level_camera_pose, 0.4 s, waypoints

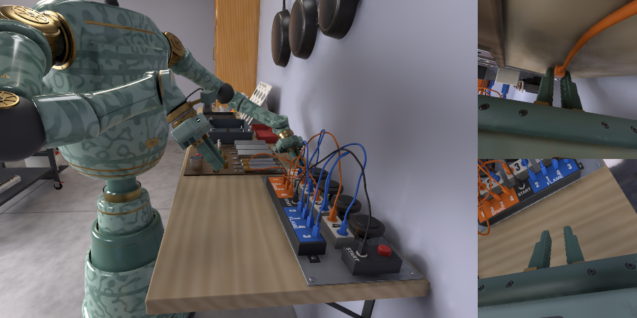R -43 222 578, 60 79 -9, -16 1 -99, 21. L 258 378 995, 34 61 -72, 91 -1 41, 12. Base. Camera 1214, 1 34 94, 100 -3 0
R489556394560579491484501401021 L565594499534561428591499541012 B500500500

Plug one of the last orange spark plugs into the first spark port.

R489556394560579491484501401020 L565595499534561428591499541027
